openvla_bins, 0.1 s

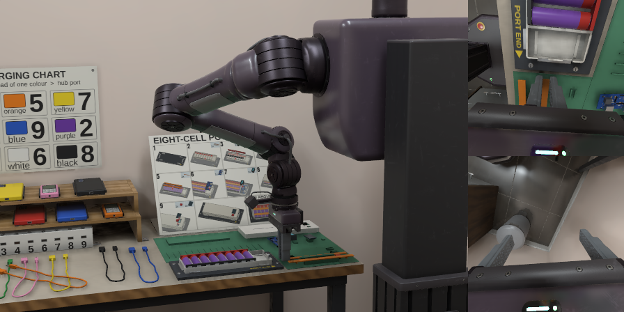R 504 24 2046, 1 98 18, -66 -13 74, 110. L 125 245 1743, 2 98 19, -26 -17 95, 11. Base. Camera 576, -1 -98 -18

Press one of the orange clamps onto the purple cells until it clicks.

128 128 128 128 128 128 255 128 128 128 128 128 128 0 128 128 128
